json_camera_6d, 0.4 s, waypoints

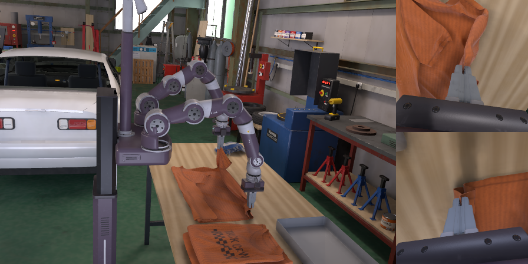R 243 335 1704, -6 96 27, -97 1 -24, 3. L 126 83 2111, -7 96 27, 97 0 25, 3. Base. Camera 1654, 7 -96 -27
{"right": {"position": [0.243, 0.335, 1.704], "rotation": [0.238, 0.277, -0.931, -0.970, 0.010, -0.245], "gripper": 0.003}, "left": {"position": [0.126, 0.083, 2.111], "rotation": [-0.237, -0.276, 0.931, 0.969, 0.003, 0.248], "gripper": 0.003}, "base": [0.000, 0.000, 0.000]}

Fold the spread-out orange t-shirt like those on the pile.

{"right": {"position": [0.227, 0.341, 1.702], "rotation": [0.238, 0.277, -0.931, -0.969, 0.010, -0.245], "gripper": 0.000}, "left": {"position": [0.075, 0.109, 2.107], "rotation": [-0.237, -0.273, 0.933, 0.969, -0.002, 0.246], "gripper": 0.001}, "base": [0.000, 0.000, 0.000]}
